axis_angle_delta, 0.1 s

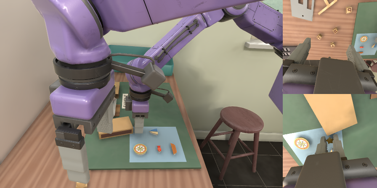R 557 -13 35, 0 0 -100, 23 -97 0, 19. L 580 280 231, 0 0 -100, 0 -100 0, 94. Base. Camera 473 488 466, 14 -85 -51, -98 -18 5

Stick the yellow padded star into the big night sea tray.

right position: 0.1 -1.7 2.2; rotation: 0.00 0.00 -1.00 9.0; gripper: 1.7
left position: 0.0 0.0 0.0
